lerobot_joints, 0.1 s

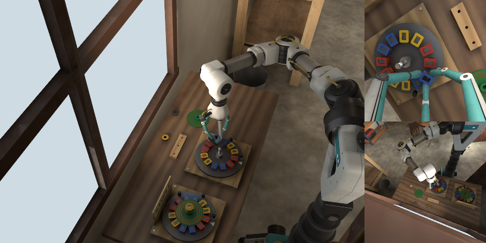R joints 60 63 -60 111 -99 93 -66, 435 -247 70, -3 8 -100, 33 -94 -9, 21, tips 0 -15 198, 15 9 199, -15 10 199. Torso joints 356. Base. Camera 386 757 1386, 12 -63 -77, -98 -18 0
{"j1.pos": 59.7, "j2.pos": 63.3, "j3.pos": -60.2, "j4.pos": 110.7, "j5.pos": -98.5, "j6.pos": 93.3, "j7.pos": -66.1, "grip.pos": 12, "thumb_x.pos": 0.0, "thumb_y.pos": -15.2, "thumb_z.pos": 198.5, "index_x.pos": 15.3, "index_y.pos": 8.8, "index_z.pos": 198.7, "middle_x.pos": -14.8, "middle_y.pos": 9.8, "middle_z.pos": 198.9, "t1.pos": 356.4, "forward.pos": 0.0, "left.pos": 0.0, "turn_left.pos": 0.0}

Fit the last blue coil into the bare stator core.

{"j1.pos": 59.4, "j2.pos": 63.3, "j3.pos": -60.5, "j4.pos": 110.8, "j5.pos": -98.8, "j6.pos": 92.9, "j7.pos": -67.8, "grip.pos": 4, "thumb_x.pos": 0.0, "thumb_y.pos": -8.9, "thumb_z.pos": 196.2, "index_x.pos": 3.0, "index_y.pos": 3.1, "index_z.pos": 194.2, "middle_x.pos": -2.3, "middle_y.pos": 5.0, "middle_z.pos": 194.9, "t1.pos": 356.4, "forward.pos": 0.0, "left.pos": 0.0, "turn_left.pos": 0.0}
